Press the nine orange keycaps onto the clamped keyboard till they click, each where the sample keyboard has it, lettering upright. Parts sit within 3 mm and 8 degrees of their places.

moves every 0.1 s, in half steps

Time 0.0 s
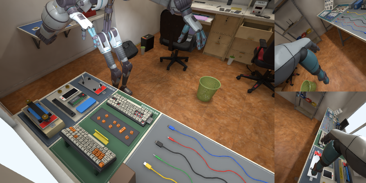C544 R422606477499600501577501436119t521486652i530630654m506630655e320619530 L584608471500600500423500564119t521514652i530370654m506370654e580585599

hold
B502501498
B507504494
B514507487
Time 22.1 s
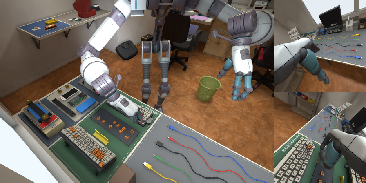C544 R492664365507599510582500443006t524540634i527577635m509554592e416626471 L600608369500600499492501600119t521514652i530370654m506370654e685589464

R485498476
hold
hold
hold
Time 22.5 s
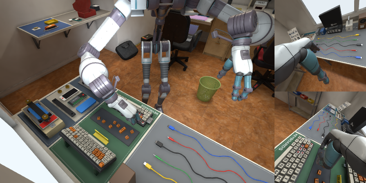C544 R491664363507599510582500443006t524539633i527577635m509554592e416626470 L600608369500600499492501600119t521514652i530370654m506370654e685589464

hold
R499476499
R497448497
R490420484
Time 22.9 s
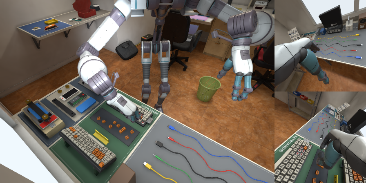C544 R490656362507599510582500443006t524539633i527577635m509554592e416624469 L600608368500600499492501600119t521514652i530370654m506370654e685589464

R480412472
R466436452
R459474442
R463496449
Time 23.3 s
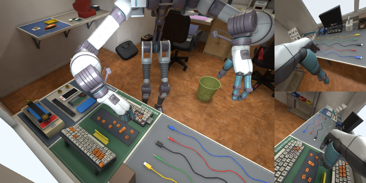C544 R484645354507599510582500443006t524539633i527577635m509554592e417618461 L600608369500600499492501600119t521514652i530370654m506370654e685589464

R476498465
R487500484
hold
hold
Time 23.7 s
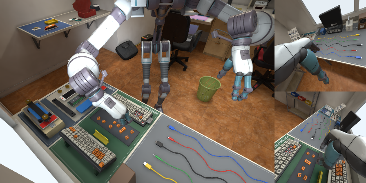C544 R480645349507599510582500443006t524539633i527577635m509554592e419616458 L600608369500600499492501600119t521514652i530370654m506370654e685589464

hold
R511514506500516500500
R521528513500532500500
R532548521499546499500
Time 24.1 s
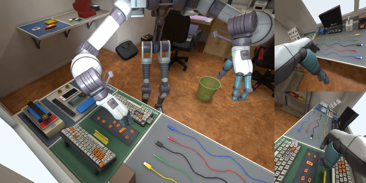C544 R483649350508599509572501430006t524539633i527577635m509554592e418619462 L600608368500600500492500600119t521514652i530370654m506370654e685589464

R540564526497556500500
R541582527497554500500
R535588521499546499500
R523584514500532500500
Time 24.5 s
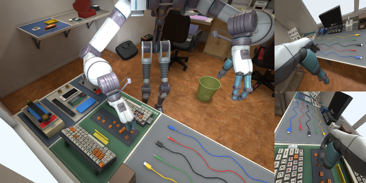C544 R491667356511599506541500409006t524539633i527577635m509554592e417629472 L600608369500600499492501600119t521514652i530370654m506370654e685589464

R513572507499518501500
R506554503
R503538503500502500500
R500516500
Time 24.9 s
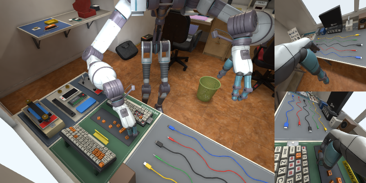C544 R492676356511599505536500407006t524539633i527577635m509554592e420634476 L600608368500600499492501600119t521514652i530370654m506370654e685589464

hold
R500502500
hold
hold
hold
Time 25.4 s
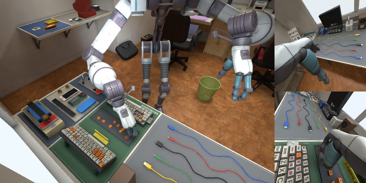C544 R493677356511599505536500407006t524539633i527577635m509554592e420635476 L600608368500600499492501600119t521514652i530370654m506370654e685589464

R499506493
R497512483500498500500
R497512486
R499508493
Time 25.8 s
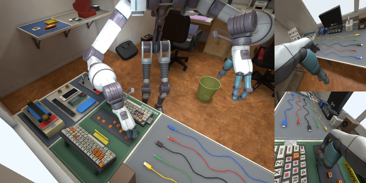C544 R492679354511599505537500407006t524539633i527577635m509554592e421635475 L600608368500600499492501600119t521514652i530370654m506370654e685589464

R500504497
hold
hold
Rt500504500i500498500
Rt500507500i500495500
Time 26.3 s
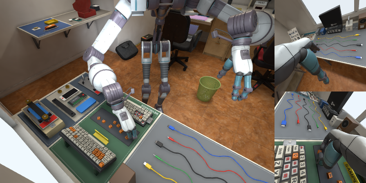C544 R492680354511599505537500407005t524540633i527577635m509554592e422635475 L600608369500600499492501600119t521514652i530370654m506370654e685589464

hold
Ri501495500
Rt500499499i500499499
Rt500501498i500497498m500500498
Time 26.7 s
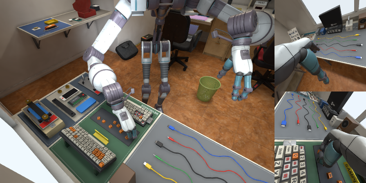C544 R492679353511599505537500407000t524544634i527573636m509554592e422635475 L600608369500600499492501600119t521514652i530370654m506370654e685589464

Rt500502498m500499496
Rt501503499i501497499
Rm500500496
Rm500500496
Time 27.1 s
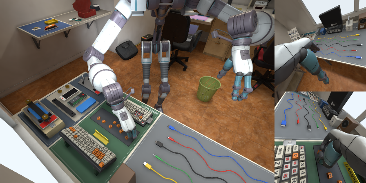C544 R492680353511599505537500407000t524543633i527573635m509553588e422635475 L600608368500600499492501600119t521514652i530370654m506370654e685589464

Ri500497499m500500496
R500498500m500500496
R501480501
R503458508500496500500t500504498i501496498m500501497
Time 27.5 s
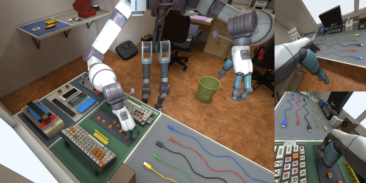C544 R492678354511599505537500407000t525543633i527573636m509554583e421635474 L600608368500600500492500600119t521514652i530370654m506370654e685589464

R508450537500484500500
R514456571500472500500
R518474592500464500500
R519490599501462499500
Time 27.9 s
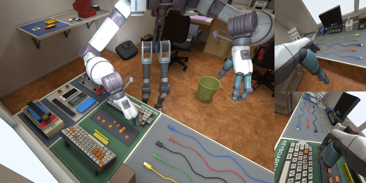C544 R494669364510599505550500413000t524543633i527573636m509555581e414630479 L600608368500600500492500600119t521514652i530370654m506370654e685589464

R518502592501464499500
R515504575503470500500
R511510548504480499500
R506516525503488497500
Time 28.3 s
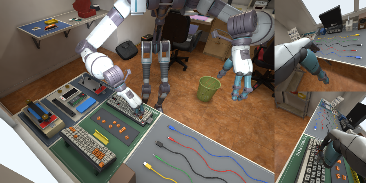C544 R498669383508599508570500429000t524543633i527573636m509555581e407628486 L600608369500600499492501600119t521514652i530370654m506370654e685589464

R503514511
R500506503
hold
hold
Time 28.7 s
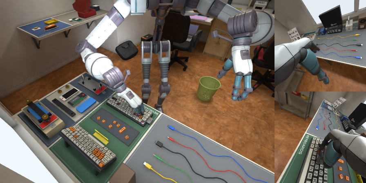C544 R498671384509599508572500430000t524543633i527573636m509555581e407628487 L600608368500600499492501600119t521514652i530370654m506370654e685589464

R501506499
R503512497
R501514499
R500512500
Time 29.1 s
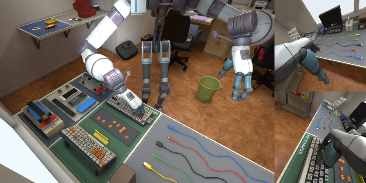C544 R499673384509599509572500430000t524543633i527573636m509555581e408629487 L600608368500600499492501600119t521514652i530370654m506370654e685589464

R500508500
Rt500503499i500497499
Rt500501500i500499500
Rt500499500i500501500
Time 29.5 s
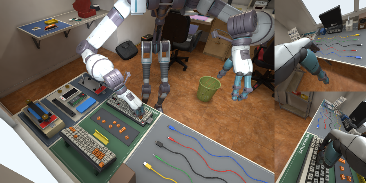C544 R499674384509599509572500430000t524543633i527573636m509555581e408629487 L600608369500600499492501600119t521514652i530370654m506370654e685589464

hold
Rt500498500i500502500
hold
Rt500496500i500503500
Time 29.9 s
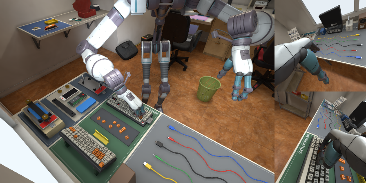C544 R499674384509599509572500430002t524542633i527574636m509555581e408629487 L600608368500600499492501600119t521514652i530370654m506370654e685589464

Rt500496500
Rt501496500
hold
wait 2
R497496503503500503500t500500501
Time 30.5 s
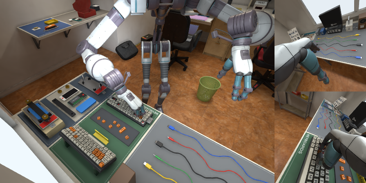C544 R499674384509599509572500430008t525538633i527577636m509555581e408629487 L600608368500600499492501600119t521514652i530370654m506370654e685589464

R494490506506500506500t499500501
R486492511507500507500t499501500m500500503
R482498515507500507500t499502500i499501500m500500507
R487502513m500500508
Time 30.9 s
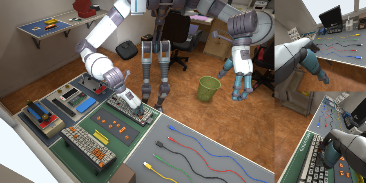C544 R496673386504599513571506430007t524538634i527577636m509554584e406627486 L600608368500600499492500600119t521514652i530370654m506370654e685589464

R493504507m500500507
R496508501m500500505
R499512499
R501526499
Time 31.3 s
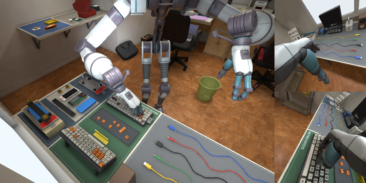C544 R495674387504599513571507430006t524539634i526576634m509554592e406627487 L600608369500600499492501600119t521514652i530370654m506370654e685589464

R501538499i500501501
R500536500
R499534504i499504504
Ri499504505
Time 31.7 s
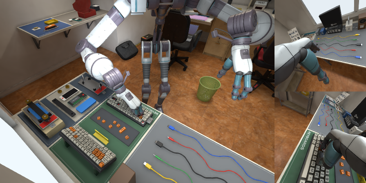C544 R495675387504599512571505430004t524540632i527575632m509554592e407627487 L600608369500600499492501600119t521514652i530370654m506370654e685589464

Rt500499502
R497528503i498505506
R490500501503502503500i498506506
R475472500503510503500t500499503i498507507
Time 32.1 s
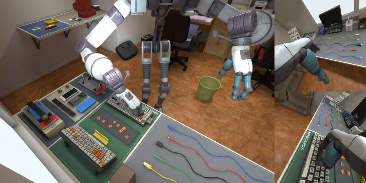C544 R495674387504599513571506430006t524539633i527576635m509554592e406627487 L601608369500600500492500600119t521514652i530370654m506370654e685590464

R434470490500528500500t500500501
R394482484497546497500t500500499i500500499
R376494485494552497500i501497497
R376496485494554497500i501497497
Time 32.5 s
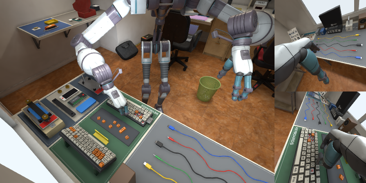C544 R475670384509599510548505412008t524539633i526580637m509554592e397620497 L600608369500600499492501600119t521514652i530370654m506370654e685589464

R376500483496554499500
R380504481494554500500i500499499
R393512483494548500500e477478542
R412524488496540501500
